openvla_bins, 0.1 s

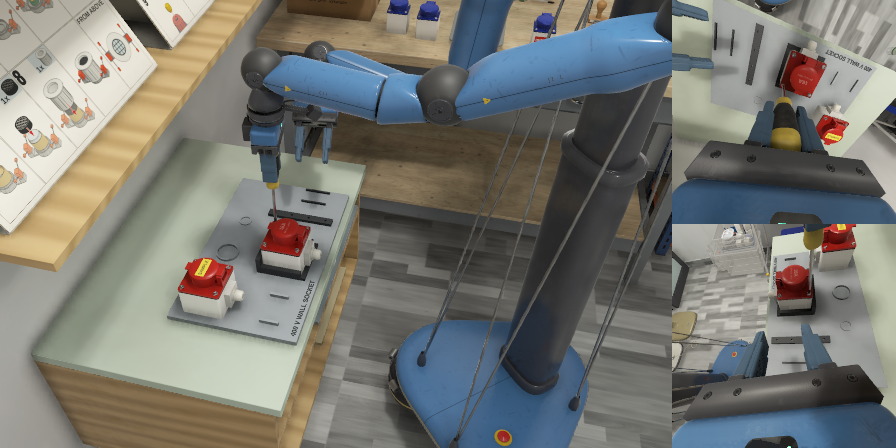R -52 -147 1394, -8 99 -10, -99 -7 8, 47. L -127 -106 1260, 0 72 69, -9 69 -72, 30. Base. Camera 1025, -1 -72 -69

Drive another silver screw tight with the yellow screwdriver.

128 128 128 128 128 128 129 127 128 128 129 158 156 0 128 128 128
